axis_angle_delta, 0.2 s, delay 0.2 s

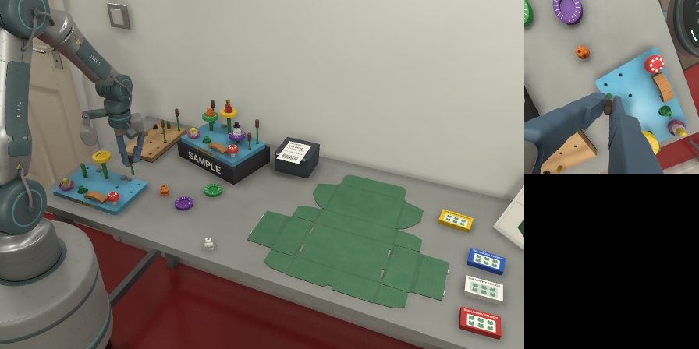R 455 46 104, 0 1 -100, -72 70 1, 11. Base. Camera -438 -874 901, 73 37 -57, 45 -89 -1

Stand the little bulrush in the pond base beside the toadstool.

position: -3.8 -1.5 -1.5; rotation: -0.13 0.91 0.39 0.6; gripper: 0.0
base: 0.0 0.0 0.0
